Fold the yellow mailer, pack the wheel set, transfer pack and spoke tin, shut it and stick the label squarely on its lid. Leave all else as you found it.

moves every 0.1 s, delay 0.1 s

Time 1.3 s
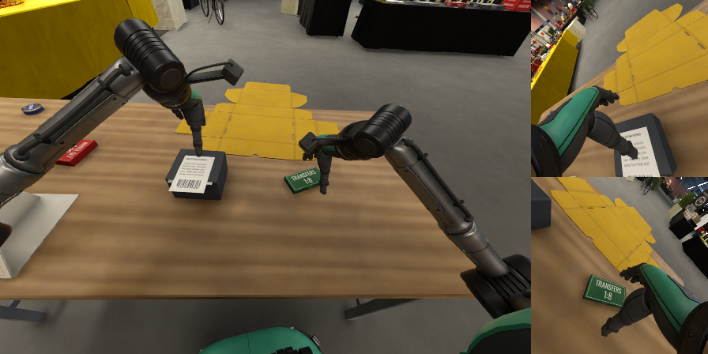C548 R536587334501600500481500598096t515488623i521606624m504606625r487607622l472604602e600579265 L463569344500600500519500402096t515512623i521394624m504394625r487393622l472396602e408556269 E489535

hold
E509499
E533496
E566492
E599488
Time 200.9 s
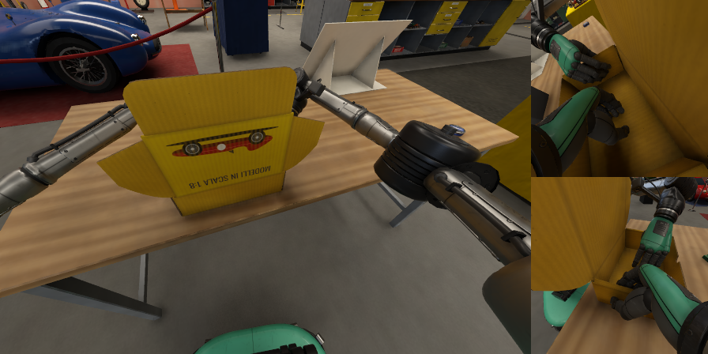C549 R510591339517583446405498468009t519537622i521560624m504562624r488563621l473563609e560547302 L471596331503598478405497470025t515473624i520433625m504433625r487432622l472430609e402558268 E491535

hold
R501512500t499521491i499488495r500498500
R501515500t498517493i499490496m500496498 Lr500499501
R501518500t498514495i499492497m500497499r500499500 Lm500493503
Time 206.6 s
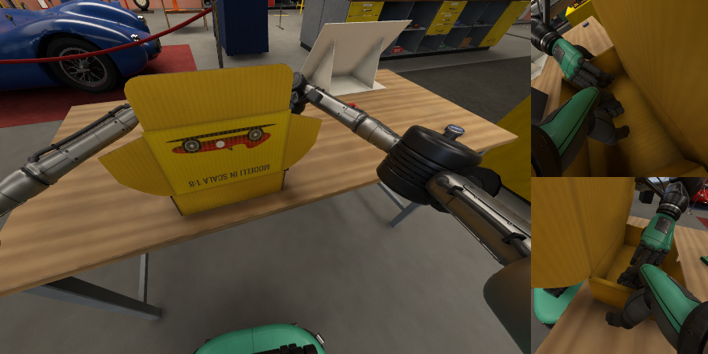C549 R509594340515586452405498467062t515508624i521585625m504585625r488585621l472588609e561549302 L472596331503598478405496470025t515473624i520433625m504433625r488433621l472430609e402558268 E491535

hold
R504510498m500501500 Lm500498502
R503503499
R503492499493500498500 Lr499498501
R504480499497501500500e508490501 Lr499498501
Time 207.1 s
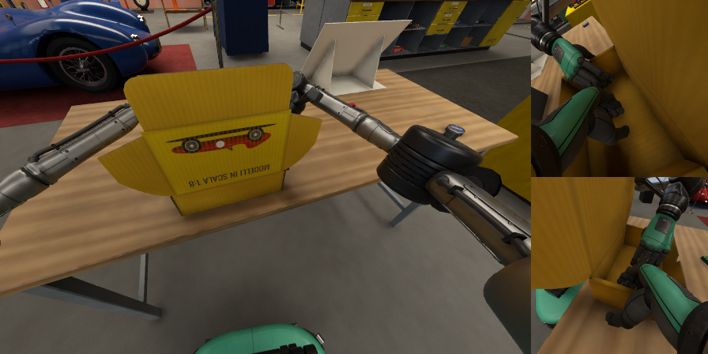C549 R509593339516585450405499467062t515508624i521585625m504586625r488586621l472588609e561548302 L472596331503597478404497471025t515473624i520433625m504433625r488434621l472430609e402558268 E491535

R505466500503501502500e521485500 L495500501497499502500m499497503
R505455500510500504500e530483497 L492484502495498503500r499497501
R508457502514500506500 L492466503495498502500r500499500
R513465508516501508500 L496452503497499501500m500501499r501501500
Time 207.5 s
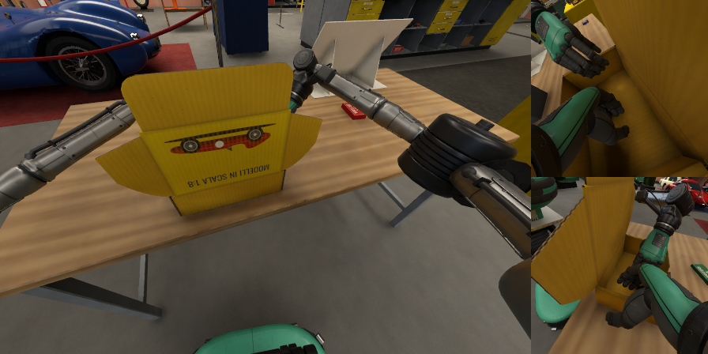C549 R511580338514589457405499468062t515508624i521585625m504586625r488586621l472588609e570543301 L470594330502597475405494470026t515473624i520433625m504431627r487432622l472430609e402556268 E491535

R518476514515502510500 L493451500499500500500m501502498
R521484519515502511500 L484454497501500499500m501502498
R517492517511501508500 L472465493503499497500e480486487
R508497508505500504500 L460477489505499496500
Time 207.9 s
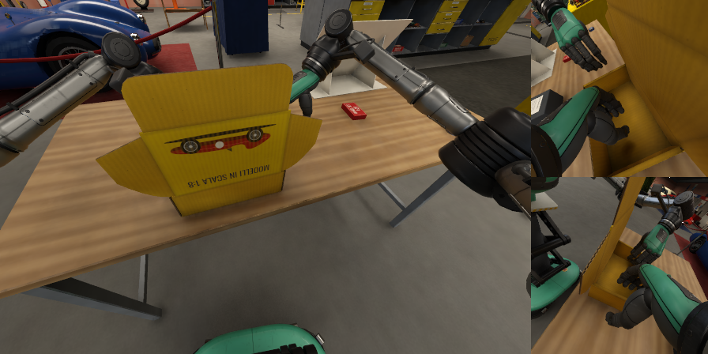C549 R517568345500598480405493469062t515508624i521585625m504586625r488586621l472588609e582540298 L466573331502596474405494469025t515473624i521433625m504433626r488432622l472430609e401548269 E491535

L452484485506499495500
L451488484506499494500
L463490488505499496500
L482496495502499498500
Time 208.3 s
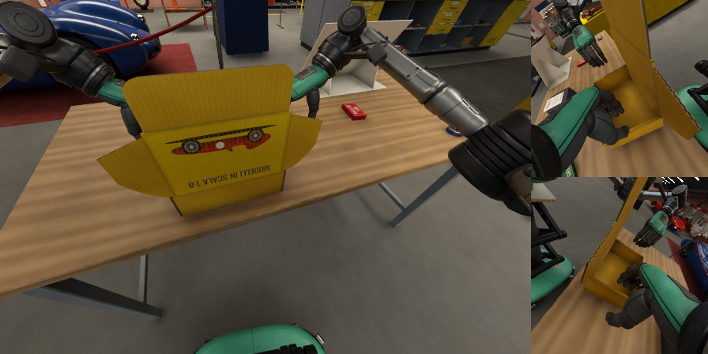C549 R519567347496599484405491469062t515508624i521585625m504586625r488586621l472588609e584540297 L447565325510598483406504467025t515473624i521433625m504433625r488433622l472430609e388547257 E491535

hold
L501501501
hold
hold
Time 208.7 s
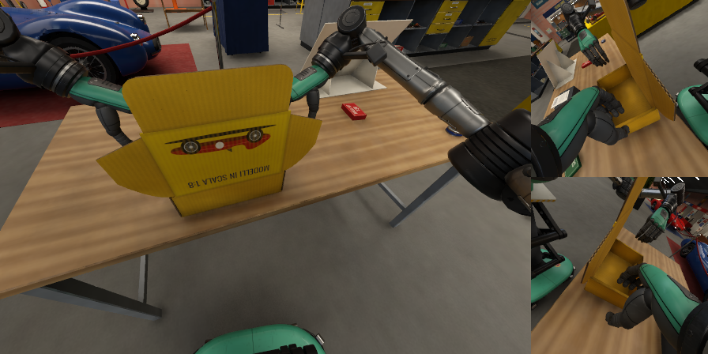C549 R519567347496599484405491469062t515508624i521585625m504586625r488586621l472588609e583540297 L443564324512598485406506466025t515473624i521433625m504433625r488433622l472430609e386547253 E491535

hold
R500500499 L500501499
hold
hold
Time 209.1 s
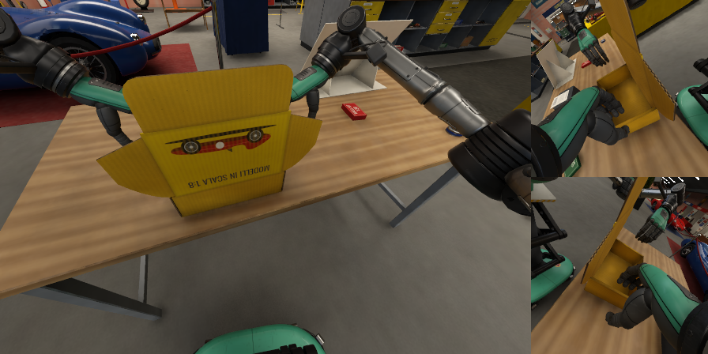C549 R519567347496599484405491469062t515508624i521585625m504586625r488586621l472588609e584540297 L443564324512598485406506466025t515473624i521433625m504433625r488433622l472430609e386547253 E491535

L499500500
hold
Rt500498500i500502500m500502500r500502500l500502500 L498500499500499501500
Rt500492500i500508500m500507500r500508500l500506498 L485498493504496504500
R500500499t500487500i500513500m500512500r500512500l500510496 L471496487507492507500
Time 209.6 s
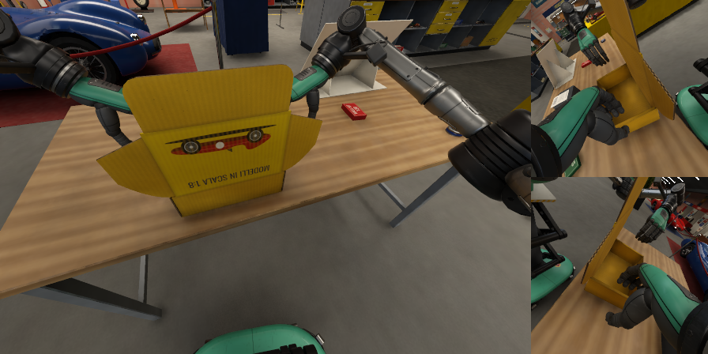C549 R519567347496599484405491469063t515508624i521585625m504586625r488586621l472589609e584540297 L442564324511598485406505466025t515473624i521433625m504433625r488433622l472430609e385546253 E491535

Rt500486500i500512501m500514500r500514500l501508496 L464496484509490509500
Rr500509500l500508496 L466496484508491508500
Ri500504500 L479497490505495505500
Rl500502499 L493499497
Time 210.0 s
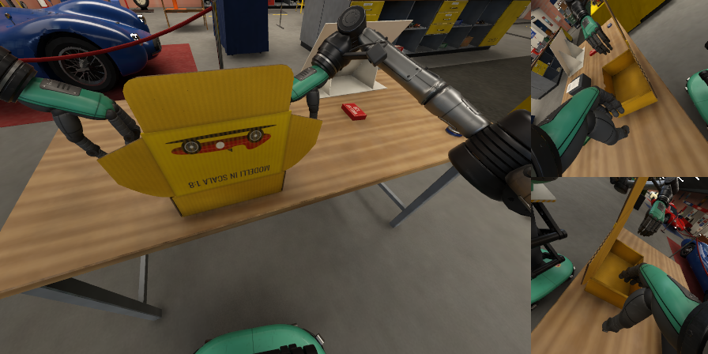C549 R519567347496599484405491469095t515492624i521601626m504602625r487602622l472600604e584540297 L427562318500600498412499453025t515473624i521433625m504433625r488433622l472430609e377542237 E491535

R500501501l500501500
hold
hold
hold
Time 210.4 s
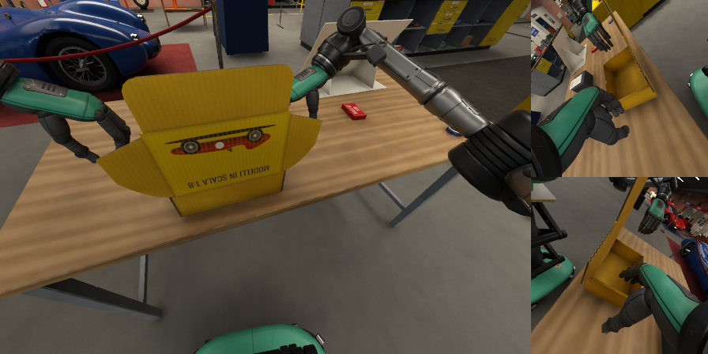C549 R519568347496599484405491469096t515491624i521602625m504602625r487602622l472602604e584540297 L426562318499600499412499453025t515473624i521433625m504433625r488433622l472430609e377542236 E491535

hold
R501499500
hold
hold
hold
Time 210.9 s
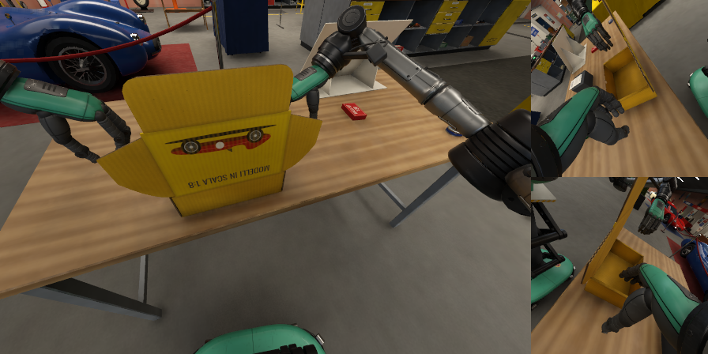C549 R519567347496599484405491469096t515491624i521603625m504602625r487602622l472601604e584540297 L426562318499600499412499453025t515473624i521433625m504433625r488433622l472430609e377542236 E491535

B501499500
B505496502
R500500500 B510491505
B515487507
B519482509
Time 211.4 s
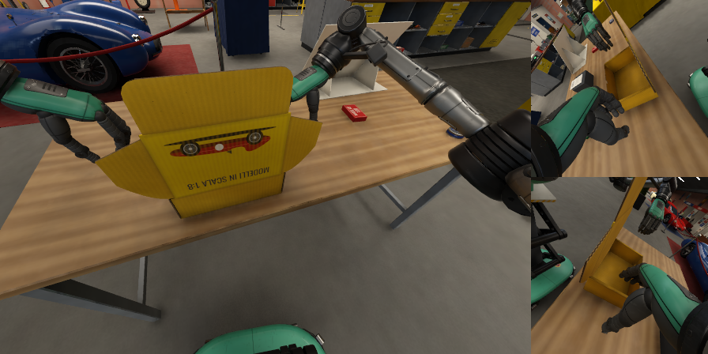C549 R519567347497599484405492469096t515491624i521603625m504602625r487602622l472601604e585540299 L426562318500600499412499453025t515473624i521433625m504433625r488433622l472430609e378542238 E491535

B523479511
B527475513
B530473514
B533470516
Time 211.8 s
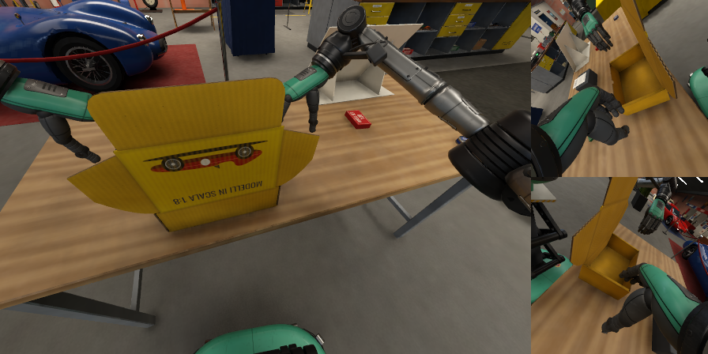C549 R519567347497599484405492469096t515491624i521603625m504602625r487602622l472601604e584540297 L426562318499600499412499453025t515473624i521433625m504433625r488433622l472430609e377542237 E491535

B535469517
B537468517
B537467517
B537467518
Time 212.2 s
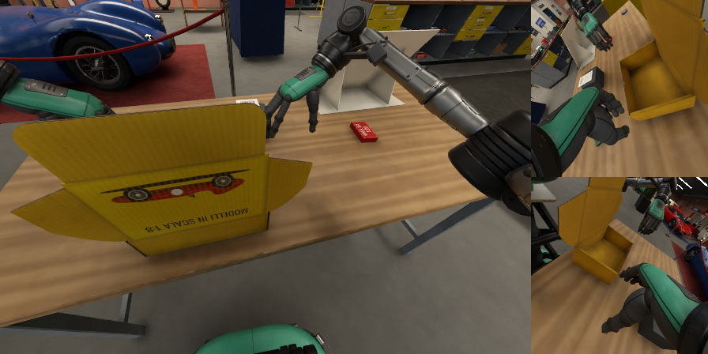C549 R519567347496599484405491469096t515491624i521603625m504602625r487602622l472601604e584540297 L426562318499600499412499453025t515473624i521433625m504433625r488433622l472430609e377542237 E491535

B536468518
B535469516
B532471515
B529474514
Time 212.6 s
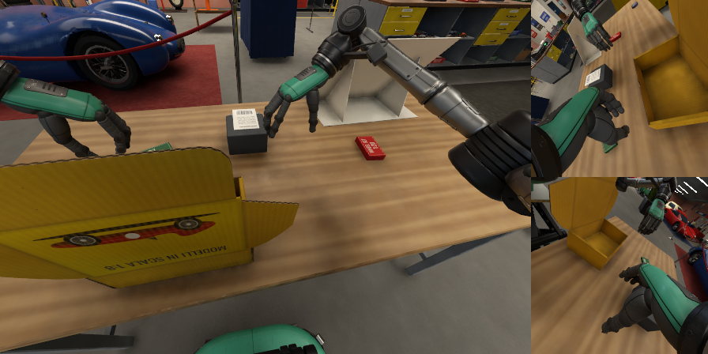C549 R519567347496599484405491469096t515491624i521603625m504602625r487602622l472601604e584540297 L426562318499600499412499453025t515473624i521433625m504433625r488433622l472430609e377542236 E491535

B525477512
B522480510
B517484508
B513489506
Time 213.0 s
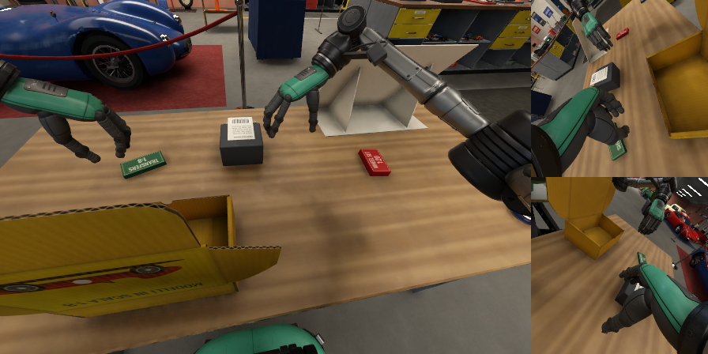C549 R519567347496599484405491469096t515491624i521603625m504602625r487602622l472601604e584540297 L426562318499600499412499453025t515473624i521433625m504433625r488433622l472430609e377542236 E491535

B508493504
hold
hold
R503499498
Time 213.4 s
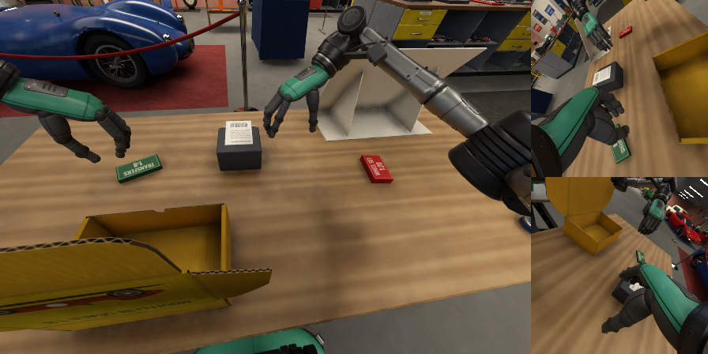C549 R519567347496599484405491469096t515491624i521603625m504602625r487602622l472601604e584540296 L426562318499600498412499453025t515473624i521433625m504433625r488433622l472430609e377542236 E491535

R522503500500502499500
R543508501500505499500
R552509501500506499500
R553508500501505498500
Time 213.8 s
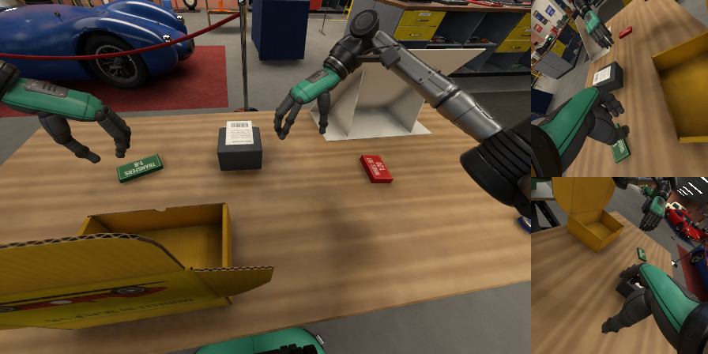C549 R529569347497599484404493472096t515491624i521603625m504602625r487603622l472601604e590541294 L426562318499600499412499453025t515473624i521433625m504433625r488433622l472430609e377542236 E491535

R551508500501505498500e526498483
R551508501500506498500e523496483
R552509501500506498500
R552509500500505498500
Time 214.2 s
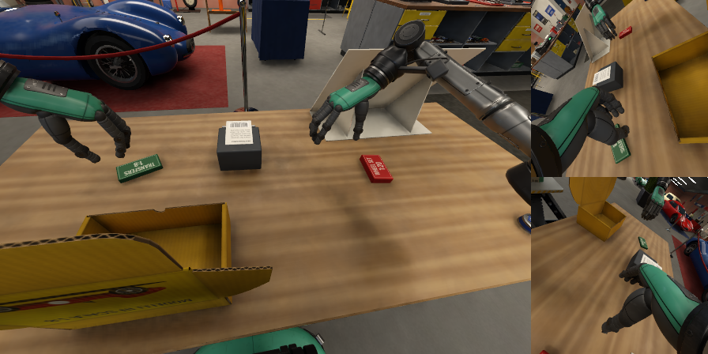C549 R554573348498599485402495481096t515491624i521603625m504602625r487603622l472601604e603541285 L426562318499600499412499453025t515473624i521433625m504433625r488433622l472430609e377542236 E491535

R552509500500505498500
R551508501501505497500
R551508501501506497500
R548507501500505498500
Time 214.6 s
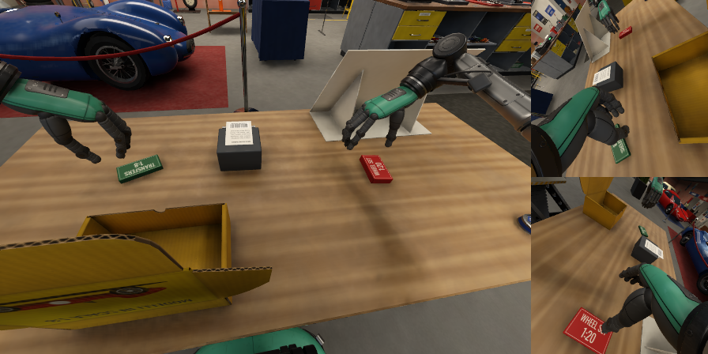C549 R574577348500599486401498488096t515491624i521603625m504602625r487603622l472601604e607541280 L426562318499600499412499453025t515473624i521433625m504433625r488433622l472430609e377542237 E491535

R530505500500503499500
R510502500
hold
hold
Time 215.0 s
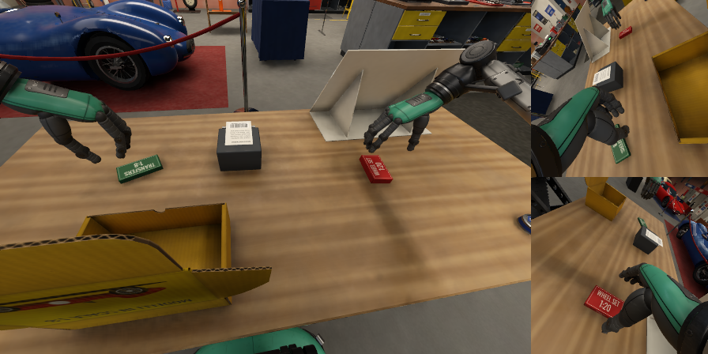C549 R587579348501599486400500493096t515491624i521603625m504602625r487603622l473601604e609541278 L426562318499600499412499453025t515473624i521433625m504433625r488433622l472430609e377542237 E491535

hold
hold
R500500501 L501499500
hold
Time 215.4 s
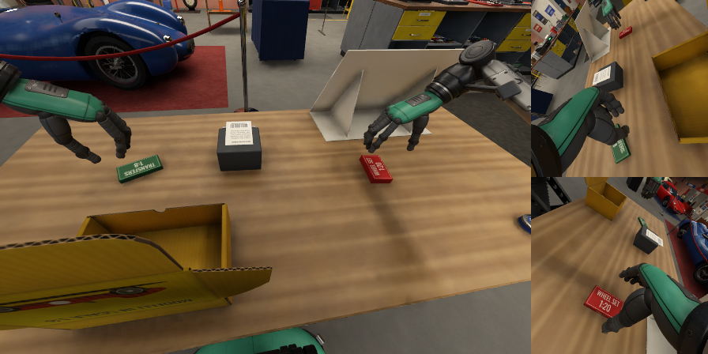C549 R587579348501599486400500493096t515491624i521603625m504602625r487603622l473601604e609541279 L426562318499600499412499453025t515473624i521433625m504433625r488433622l472430609e377542237 E491535

L500499500
hold
R500499500
R500503500t500505500i500497500m500496500r500497500l500497501
R498520499500502500500t500507500i500494500m500494500r500495500l500496502e503503496
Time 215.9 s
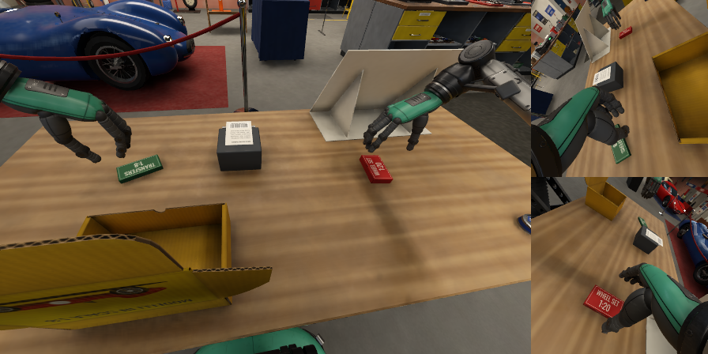C549 R587580348501599486400500493094t515493624i521601625m504601625r487602622l473599605e609541279 L426562318499600499412499453025t515473624i521433625m504433625r488433622l472430609e377542237 E491535

R497539499499505500500t500506500i500495500m500494500r500495500l500496502e504508494
R498543499t500504500i500495500m500495500r500495500
R499538500t500510501i500496501
R500521500501500500500t500501500i500498500
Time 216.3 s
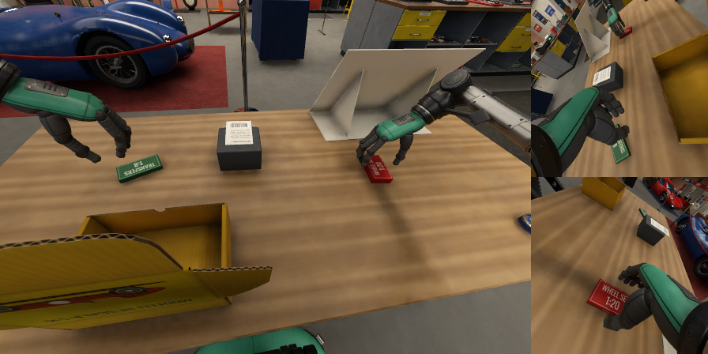C549 R586594348500599485400500498080t515500624i521595625m504595625r488596621l473595607e610544277 L427562318499600499412499453025t515473624i521433625m504433625r488433622l472430609e377542237 E491535

R500506499
hold
R500499500
Rt500504500i500498500m500497500r500497500l500498501
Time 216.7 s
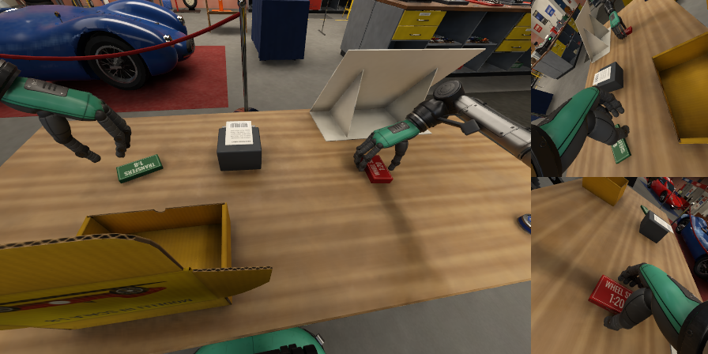C549 R586598348500599486400500498078t515500624i521594625m504594625r488595621l473595607e609546277 L427562318499600499412499453025t515473624i521433625m504433625r488433622l472430609e377542237 E491535

Rt500506500i500495500m500495500r500495500l500496502
Rt500506500m500495500r500495500l500496502
Rt500506500i500495500m500495500r500495500l500496501
Rt500505500i500495500m500495500r500495500l500496501
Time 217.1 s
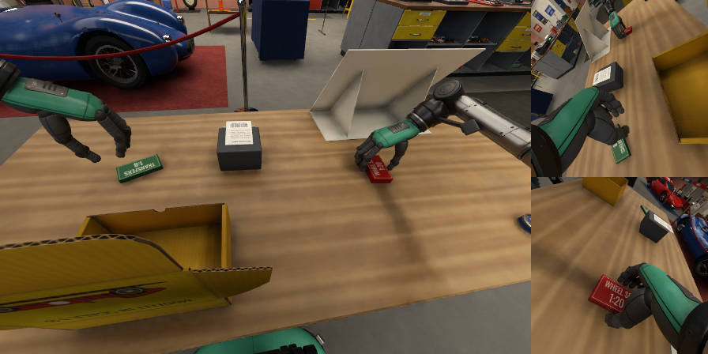C549 R586598348500599486400500498068t515506624i521589625m504589625r488590621l473591609e609546277 L426562318499600499412499453025t515473624i521433625m504433625r488433622l472430609e377542237 E491535

Rt500505500i500495500m500495500r500495500l500496500
Rt500505500i500495500m500495500r500495500l499500499
Rt500504500i500495500m500495500r500495500l499502499
Rt500504500i500495500m500495500r500495500l499503498
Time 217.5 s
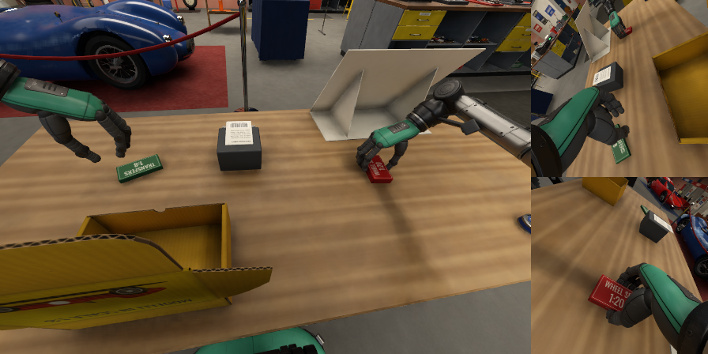C549 R586598348500599486400500498055t515512624i521582625m504582625r488583621l473583611e609546277 L427562318499600499412499453025t515473624i521433625m504433625r488433622l472430609e377542237 E491535

Rt500499500i501500500m500501500r500495500l499503498
Rt500508500i500497500m500499500r500496500l499497498
Rt500516498i500494499m500497499r500499500l499496498
Rt501521497i499490499m500495499r500497500
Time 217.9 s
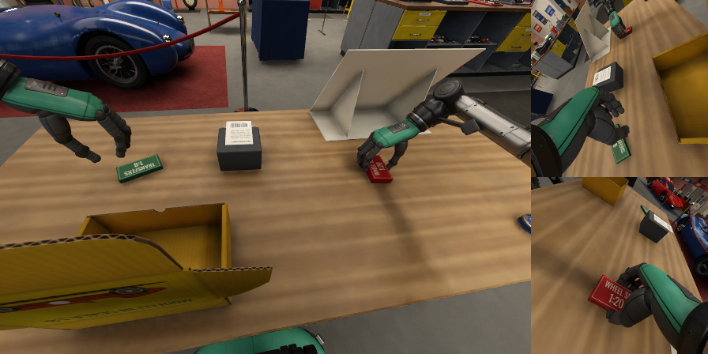C549 R586598348500599486400500498052t516513624i521581625m504581625r487580622l473579610e609546277 L427562318499600499412499453025t515473624i521433625m504433625r488433622l472430609e377542237 E491535

hold
R500499500t500520497i500487499m500494500l500498500
R500495500
R500488500m500494499r500496499
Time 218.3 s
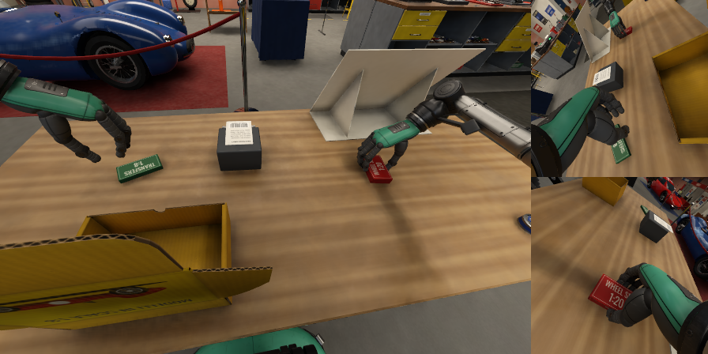C549 R586597348500599486400500498051t516514624i521580626m504580625r487579622l472578609e609545277 L427562318499600499412499453025t515473624i521433625m504433625r488433622l472430609e377542237 E491535

R500477500t500521496i500488498
R500467499
R500462499
R500464499
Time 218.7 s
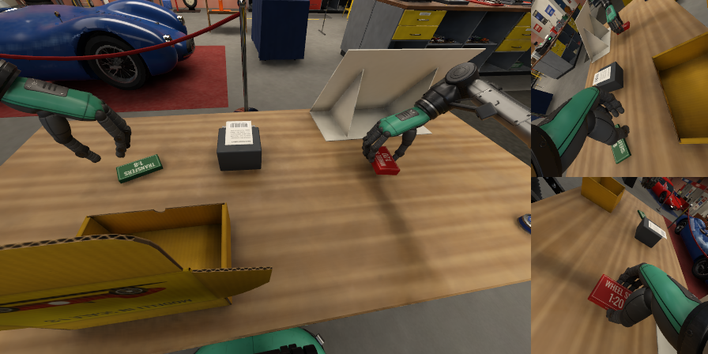C549 R586587348501599486400500498051t516514624i521579625m504579625r487579621l472577609e610543277 L426562318499600499412499453025t515473624i521433625m504433625r488433622l472430609e377542237 E491535

R500478500
hold
R500499500
hold
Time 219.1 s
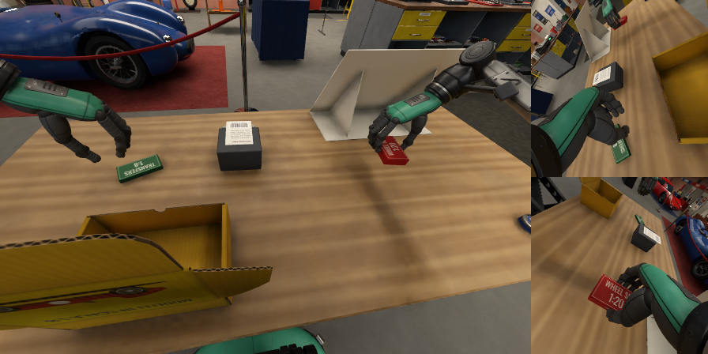C549 R586579348501599486400500498051t516514624i521579625m504579625r487579621l472577609e610540277 L427562318499600499412499453025t515473624i521433625m504433625r488433622l472430609e377542237 E491535

R497498498t499521496i500489499r501497500l500499500
R482489491500499500500
R466480484500498500500
R457476480500498500500e508493491
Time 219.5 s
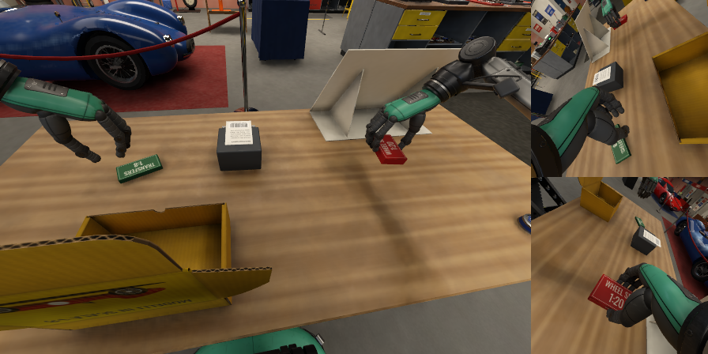C549 R579575344501599486400500496051t516514624i521580625m504580625r488579622l472577609e612540275 L426562318499600499412499453025t515473624i521433625m504433625r488433622l472430609e377542237 E491535

R455478478500498500500
R455483478499497500500
R454488478499497501500
R453492478500498501500
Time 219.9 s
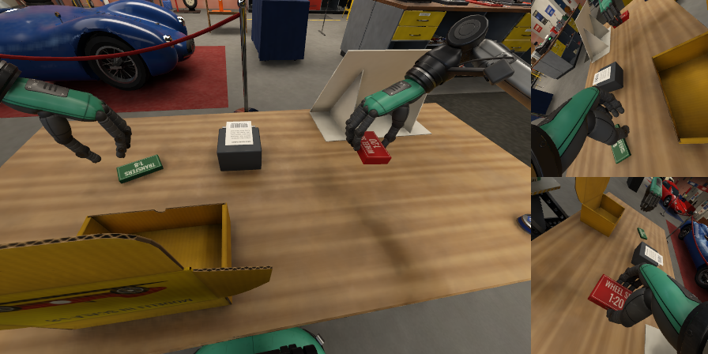C549 R559568335502599486400501492051t516514624i521580625m504580625r488579622l472577609e613539274 L426562318499600499412499453025t515473624i521433625m504433625r488433622l472430609e377542237 E491535

R453495477500498501500
R452498476500497501500e495500507
R452499477500497500500
R452499477500497500500
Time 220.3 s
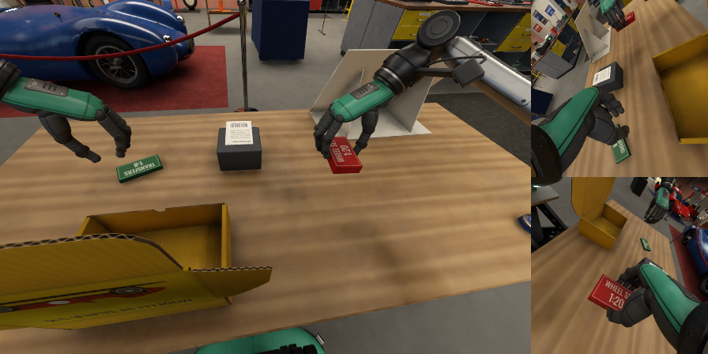C549 R541566327502599486401501489051t516514624i521580625m504580625r488579622l472577609e612539275 L427562318499600499412499453025t515473624i521433625m504433625r488433622l472430609e377542237 E491535

R452500477499497501500
R452500477499497501500
R453500477500498500500e482502517
R453499477501498500500t498521496e480500518
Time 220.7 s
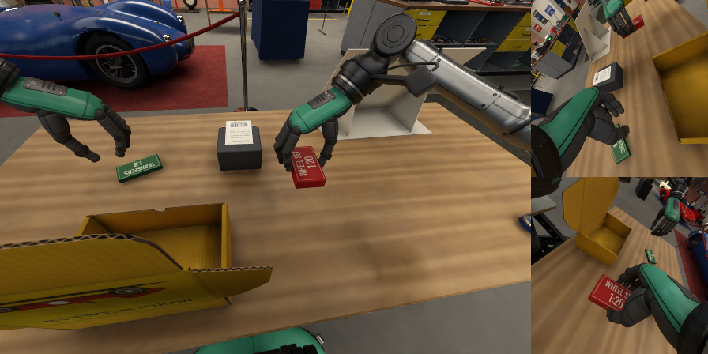C549 R517566315503599486401501484051t516514624i521580625m504580625r488579622l472577609e604541283 L427562318499600499412499453025t515473624i521433625m504433625r488433622l472430609e377542237 E491535

R452499477500497501500e476502519
R452500477500497501500e473503520
R453500477500497500500e470501520
R453500477500497500500
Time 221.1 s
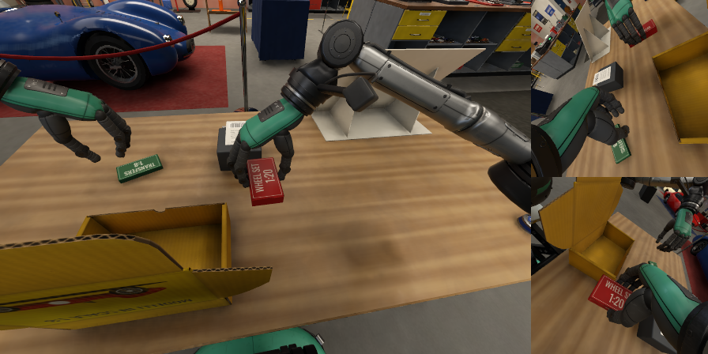C549 R497567306504599486402501480051t515514624i521580625m504580625r488579622l472578609e592542292 L427562318499600499412499453025t515473624i521433625m504433625r488433622l472430609e377542237 E491535

R452499477500497501500
R452500477500498501500
R453499477501498501500
R453501477501497500500e459495512
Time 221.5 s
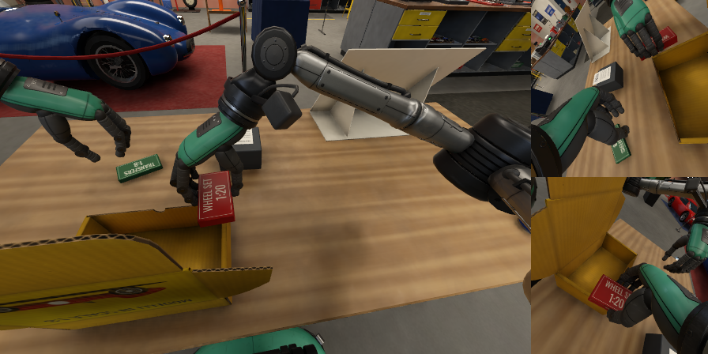C549 R476566296504599486403501476051t515514624i521580625m504580625r488579622l472578609e575542300 L427562318499600499412499453025t515473624i521433625m504433625r488433622l472430609e377542237 E491535

R453503477500497500500e457495510
R453505478500498501500e457498506
R453507478500498501500e456500503
R453508478500497501500e455499500
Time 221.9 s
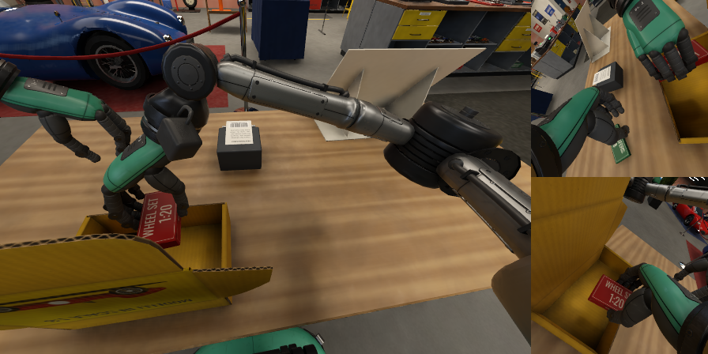C549 R457568287505599486404501472051t515514624i521580625m504580625r488579622l472578609e561541302 L427562318499600499412499453025t515473624i521433625m504433625r488433622l472430609e377542237 E491535

R457509479
R474506488501499501500
R491502496
hold
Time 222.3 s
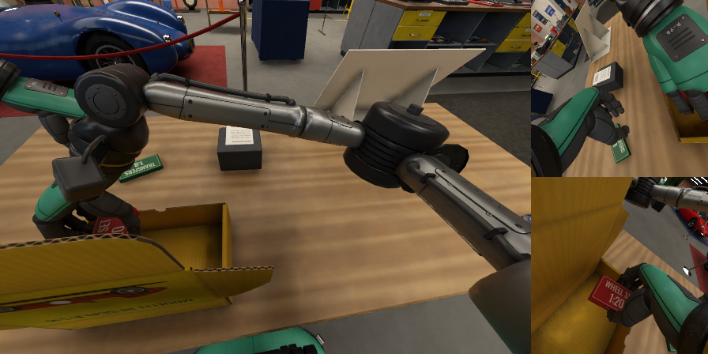C549 R443571280505599487405500469051t515514624i521580625m504580625r488579622l472578609e544541302 L427562318499600499412499453025t515473624i521433625m504433625r488433622l472430609e377542237 E491535

hold
hold
hold
Rt500521497m501495499l499499500
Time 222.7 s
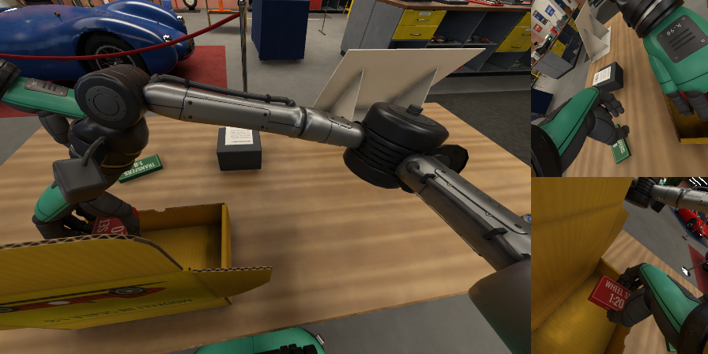C549 R443571280504599487405500470051t515514624i521580625m504580625r488579622l472578609e544541302 L427562318499600499412499453025t515473624i521433625m504433625r488433622l472430609e377542237 E491535

L500500500
hold
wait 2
R500515498
R500531497
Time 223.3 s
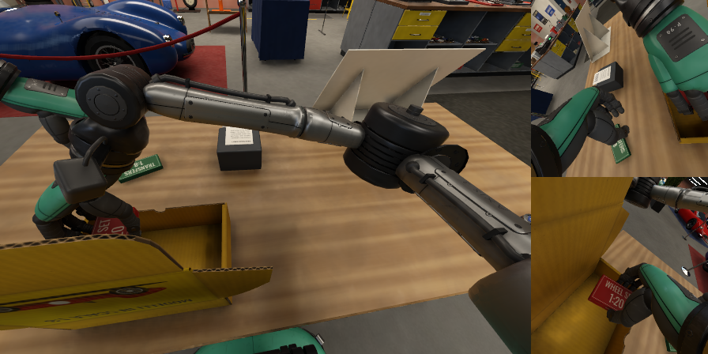C549 R443572280504599487405500470051t515514624i521579625m504580625r488579622l472578609e545541302 L426562318499600499412499453025t515473624i521433625m504433625r488433622l472430609e377542237 E491535

R500537496
R500536497
R500535498 L500499499
R500532499e502512497
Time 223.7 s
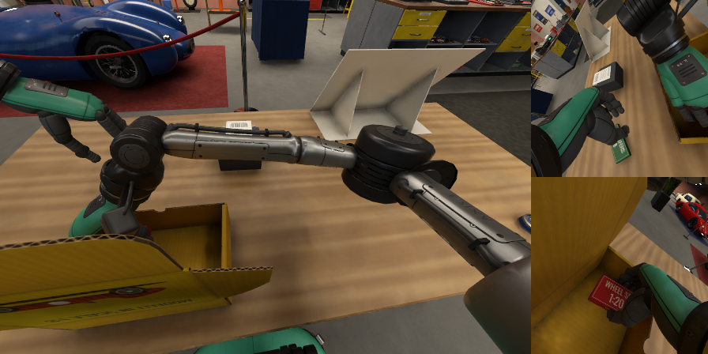C549 R443588279504599486405500469051t515514624i521579625m504580625r488579622l472578609e545548301 L426562318499600499412499453025t515473624i521433625m504433625r488433622l472430609e377542237 E491535

R500524500t501522496m500495499l501498500
R500514501
R501506500 L500500500
hold
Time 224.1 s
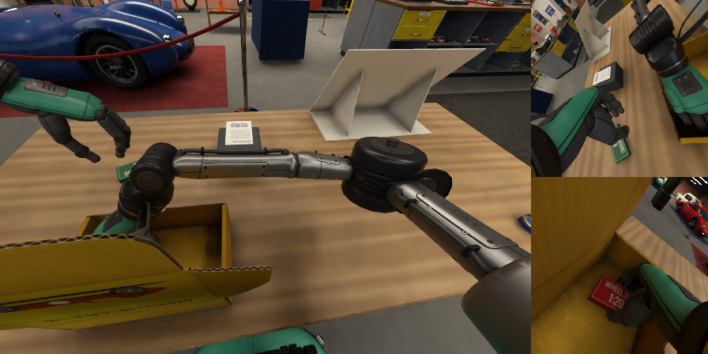C549 R442597279504599486405500469051t516514624i521579626m504580625r488579622l473577609e546553300 L426562318499600499412499453025t515473624i521433625m504433625r488433622l472430609e377542237 E491535

hold
R500501500t500516498i500492499m500496499l500499500
Rt500505500i500497500m500499500r500499500
Rt500499500i500501500m500501500r500501500l500501500
Rt500499500i500501500r500502500l500502500
Rt500499500i500502500m500502500r500502500l500503500
Rt500498500i500502500m500503500r500503500l500503500
